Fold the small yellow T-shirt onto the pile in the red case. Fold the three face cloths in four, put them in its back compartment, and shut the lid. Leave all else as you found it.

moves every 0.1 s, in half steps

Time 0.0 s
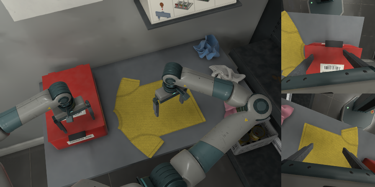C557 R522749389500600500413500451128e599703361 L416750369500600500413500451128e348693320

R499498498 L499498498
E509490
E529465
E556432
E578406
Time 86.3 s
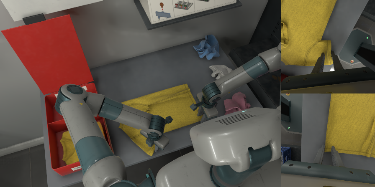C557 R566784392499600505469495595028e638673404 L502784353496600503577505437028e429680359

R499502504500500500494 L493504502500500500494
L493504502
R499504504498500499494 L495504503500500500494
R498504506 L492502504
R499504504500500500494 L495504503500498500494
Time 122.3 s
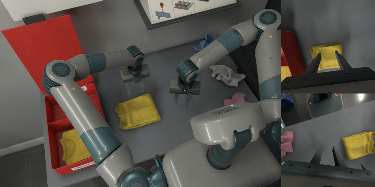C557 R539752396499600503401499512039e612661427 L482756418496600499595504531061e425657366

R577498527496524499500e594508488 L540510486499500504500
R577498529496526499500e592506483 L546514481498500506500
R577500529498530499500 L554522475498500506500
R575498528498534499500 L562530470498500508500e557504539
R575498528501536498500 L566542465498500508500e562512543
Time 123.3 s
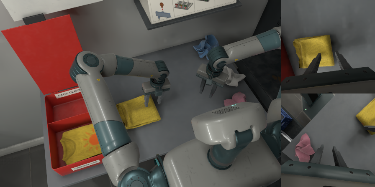C557 R569752409499600500417500555039e651665416 L502772409487599496594514531061e445662380

R548498528501528498500 L502564494
R536498520503520499500 L499550496
R520498511503512499500 L499528497
hold
L499502497
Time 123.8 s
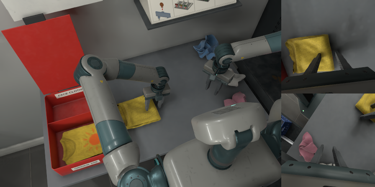C557 R577752414500600501426499567039e660667412 L502782408487599496594514531061e446669382

hold
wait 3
R496496499
R494496498
hold
hold
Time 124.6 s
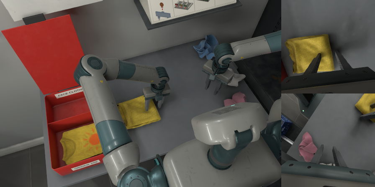C557 R576751414500600501426499567039e659666412 L502782408487599496594514531061e446669382

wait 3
L499502497
L499504497
hold
hold
L498502499
L498504499
hold
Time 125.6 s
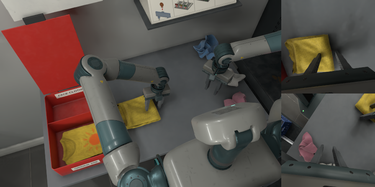C557 R576751414500600501426499567039e659666412 L502782408487599496594514531061e446669383

hold
hold
hold
hold
L499502497
L499504497
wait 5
L497504497500500500491
L495504496
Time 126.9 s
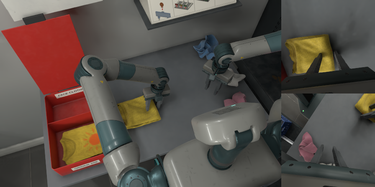C557 R576751414500600501426499567039e659666412 L502783408486599496594514531052e446669383

L495504496501500498492
L495502496
L495504496501500498490
L493504496
L493504496501500498490
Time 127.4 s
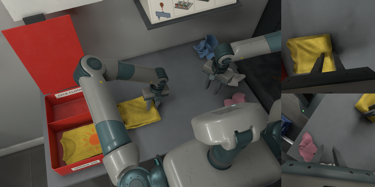C557 R576751414500600501426499567039e659666412 L501783408486599495594515531026e445669382

L493504496501500498490
L493504496501500498492
L493504496
L489504494501500498490
L485504493500500500491
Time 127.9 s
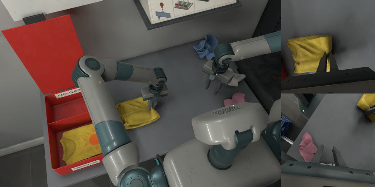C557 R576751414500600501426499567039e659666412 L500782408487599496594514531011e444669382

L485504493500500500495
R499498497 L489504494500500500494
hold
hold
L495504496
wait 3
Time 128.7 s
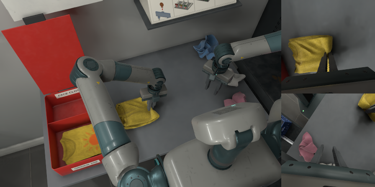C557 R576751414500600501426499567039e659666412 L499782407487599496594513531007e442669381

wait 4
L497486497
L493472496501500498500
L490450497501500496500
L489436494502500492500
L489424494502500492500
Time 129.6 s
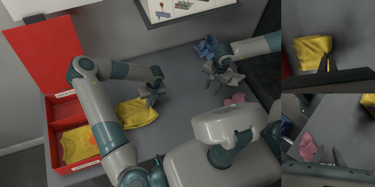C557 R576751414500600501426499567039e659666412 L498776407489599496594511531007e439665378

L485422493502500492500
L480424491502500494500
L474426489502500494500e460456460
L468426488502500494500e456456454
L467426485502500494500e457460452
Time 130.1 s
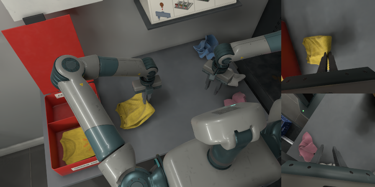C557 R576751414500600501426499567039e659666412 L493760405494600498595506531007e430655370

L468426483502502494500e457466452
L469426484502502494500e457466450
L471424484502504494500
L472422483499506496500
L474420483499506497500
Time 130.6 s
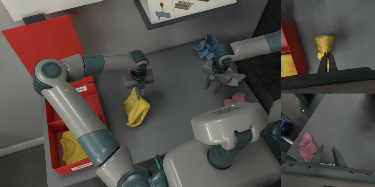C557 R576751414500600501426499567039e659666412 L487744402498600500596502529007e421647359

L476420484499506497500
L476424484501506498500
L478430484501508496500
L479438487501516498500
L483442488501526498500e488484473
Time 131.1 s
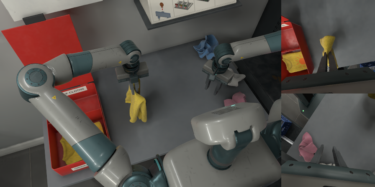C557 R576751414500600501426499567039e659666412 L482730400500600500597500524007e416641349

L485446489500532500500e491484476
L488448486500534500500
L488452486500534500500
L488454484500534500500
L490460486500534500500
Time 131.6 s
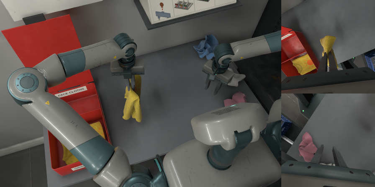C557 R576751414500600501426499567039e659667412 L479718397501600500600499499007e413638344

L494462487500534500500
L495472488500528500500
L497480491500522500500
L498490493
L499494496
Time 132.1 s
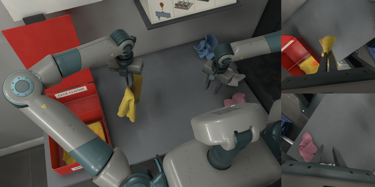C557 R576751414500600501426499567039e659667412 L478712395501600501598499480007e412638341

hold
hold
hold
hold
L499500497
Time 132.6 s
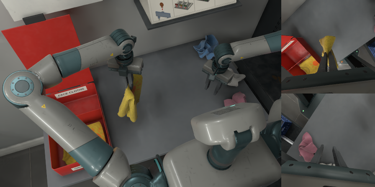C557 R576751414500600501426499567039e659667412 L478712395501600500598499479007e412638341

hold
hold
L499498496
hold
hold
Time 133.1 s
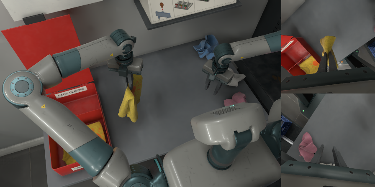C557 R576751414500600501426499567039e659667412 L478712395501600500598499479007e411638341

hold
hold
hold
hold
hold
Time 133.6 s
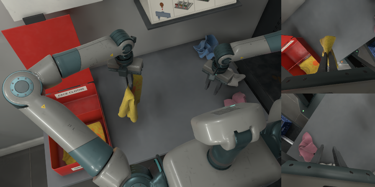C557 R576751414500600501426499567039e659667412 L478712395501600500598499479007e411638341

L499498497500502500500
L497494495500510500500
L494488492500518500500
L490480486500530500500
L485476482500538500500e490500486
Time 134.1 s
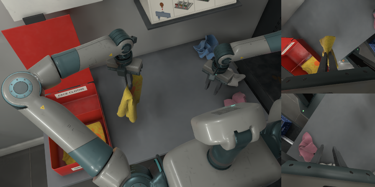C557 R576751414500600501426499567039e659667412 L477711394501600500596500471007e411639340

L481474479500542500500
L480474479500544500500
L480476479500544500500
L478476478499544502500
L478478478499544502500
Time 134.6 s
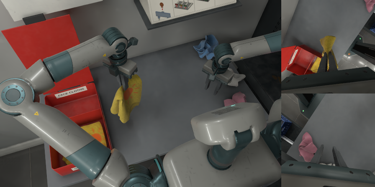C557 R576751414500600501426499567039e659666412 L473706390501600500582500442007e407639336

L476478477499546502500
L474482477500546500500
L474484477500546500500
L471488478498544499500e482512477
L471488478497544501500
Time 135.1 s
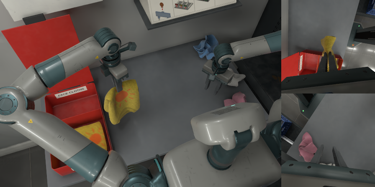C557 R576751414500600501426499567039e659666412 L467702386500600500558500418006e403642331

L469490478497544503500
L468490475497544503500
L465494472496544505500
L463494471494544504500
L461494471494544504500
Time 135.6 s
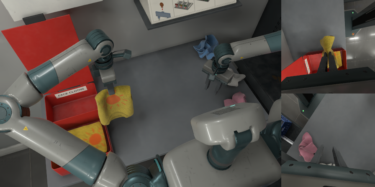C557 R576751414500600501426499567039e659667412 L460701381498600498528499404006e399645326

L459494470494544504500
L457494469494544504500
L457494469496544505500e484512472
L455494469496544507500
L455494471496544507500
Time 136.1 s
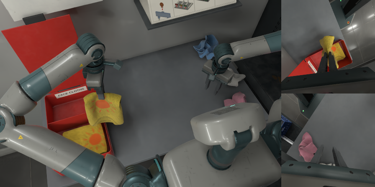C557 R576751414500600501426499567039e659667412 L451700375493600496496496400006e395649320

L455496471494544506500e486508470
L457496471494544504500e489500463
L457496471494544504500e490498461
L459496472494544504500e491498463
L458496474492544506500e492494466
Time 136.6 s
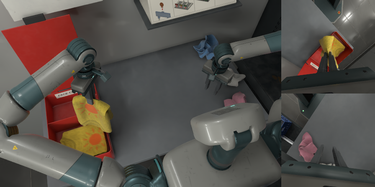C557 R576751414500600501426500567039e659667412 L442699370489599495467492406006e392650312

L459498476491542508500e496486467
L459498476489542507500e499484470
L462498475487542506500e502482473
L462498475485542508500e502482475
L464500476487542508500e503484478
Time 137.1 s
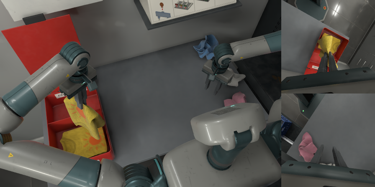C557 R576751414500600501426500567039e659667412 L432699364482598492438482424006e392646304

L463500478487542508500e503484478
L463500478487542508500e502486475
L461502477487542508500e502486475
L461502477487542508500e499496479
L459504476487542508500e494506479
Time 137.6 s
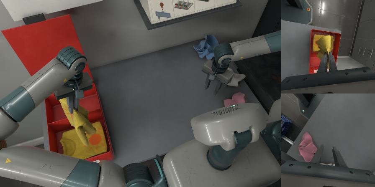C557 R576751414500600501426499567039e659666412 L424700360474596490419472449006e392644298

L457506476485540508500e494508479
L453514476485532514500e497500482
L452522478485524520500e500498494
L458528480488514524500e501500504
L467528485491506522500
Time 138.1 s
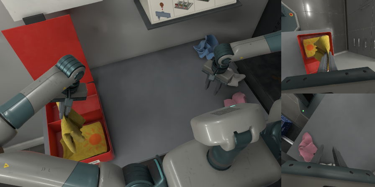C557 R576751414500600501426500567039e659667412 L414704355461591487413459472006e391645295

L480518491
hold
hold
hold
hold
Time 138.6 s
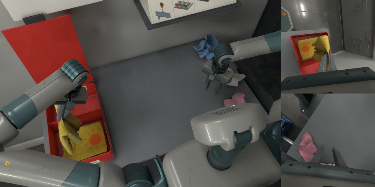C557 R576751414500600501426500567039e659667412 L411707354456588485416453473006e391646296

hold
L501500498
hold
hold
hold
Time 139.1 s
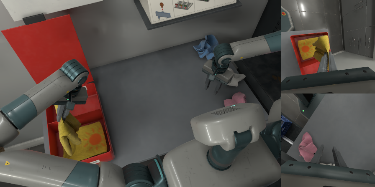C557 R576751414500600501426500567039e659667412 L411707354456588485416453473006e391646296

hold
hold
hold
hold
hold
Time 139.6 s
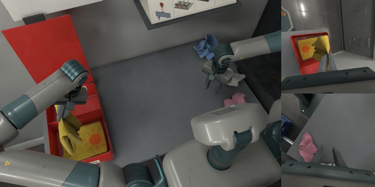C557 R576751414500600501426500567039e659667412 L411707354456588485416453473006e391646296

hold
hold
hold
hold
hold
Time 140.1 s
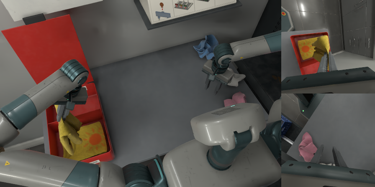C557 R576751414500600501426500567039e659667412 L411707354456588485416453473006e391646296

hold
L489492494
L476486490501500496500
L457480484504500495500
L444478480505500491500
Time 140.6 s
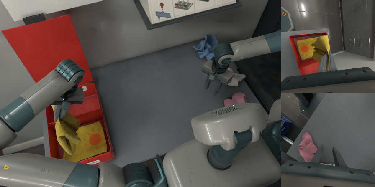C557 R576751414500600501426500567039e659667412 L408705353457589485415455472006e389648292

L435478479503500490500
L433478478503500490500
L435484479503502490500e491534451
L436486477502502492500e493528449
L434492477502500492500e496524455
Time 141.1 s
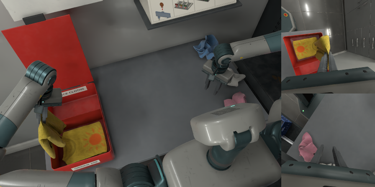C557 R576751414500600501426500567039e659667412 L393702349465593488412463472006e386657280

L432494476502500492500e496526459
L426500474502500492500e496530459
L424504474502500494500e496532461
L423508473501500496500e497532465
L426510474503500497500e497534472
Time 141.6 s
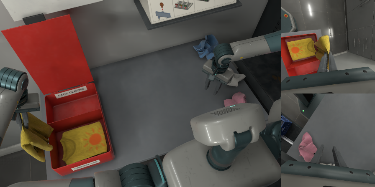C557 R576751414500600501426499567039e659666412 L377702344471595490410469471006e386664271

L436514477503500497500
L447520481501500496500
L463530486500500500500
L474542489499500504500e496538494
L483558493498502508500e495546490
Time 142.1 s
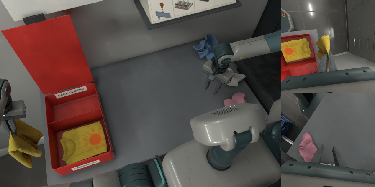C557 R576751414500600501426500567039e659667412 L366708340473596491409471470006e385672267

L488572492497500510500e496546494
L494576494496500511500
L501574496498500512500
L518564504498502514500
L535558509497502516500
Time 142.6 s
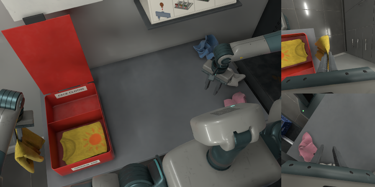C557 R576751414500600501426500567039e659666412 L365724340465593489412463471006e384680265

L550548514494502517500
L556538516494500517500
L562528518495500515500
L565520519496500513500
L569518520496500513500
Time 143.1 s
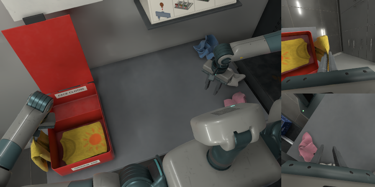C557 R576751414500600501426500567039e659666412 L376732343454587485417451473006e384676272

L569516520496500511500e501450570
L569520520496500511500e501452574
L567522520498500508500e505458577
L566526517498500506500e506466578
L563530518498500506500
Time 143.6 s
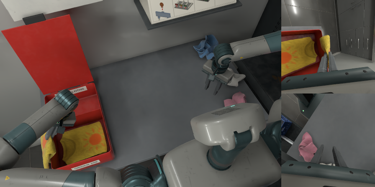C557 R576751414500600501426500567039e659666412 L390737348447583483421444474006e384667287

L562534518
L560536517497500503500
L550530514
L539524508499500502500
L524514504
